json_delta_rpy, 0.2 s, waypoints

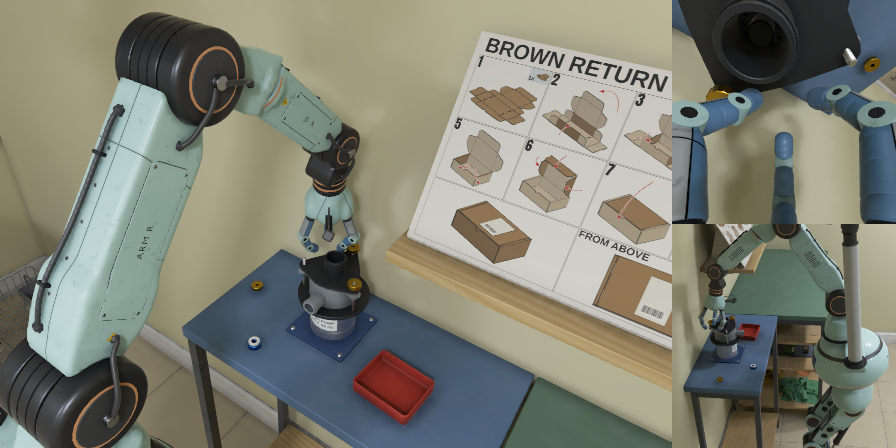R 519 40 181, 16 11 -98, -11 99 9, 43, tips 0 -28 146, 26 15 147, -26 15 147. Base. Camera -158 -442 834, 66 46 -59, 59 -81 4

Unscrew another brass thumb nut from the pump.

{"arm": {"position": {"x": -1.5, "y": -18.3, "z": -0.2}, "rotation": {"roll": 0.2, "pitch": 0.1, "yaw": 0.0}, "grip": 0.31, "thumb": {"thumb_x": 0.0, "thumb_y": -1.3, "thumb_z": 0.3}, "index": {"index_x": 0.1, "index_y": 0.0, "index_z": 0.0}, "middle": {"middle_x": -0.1, "middle_y": 0.0, "middle_z": -0.1}}, "base": {"forward": -0.9, "left": 0.1, "turn_left": 0.0}}
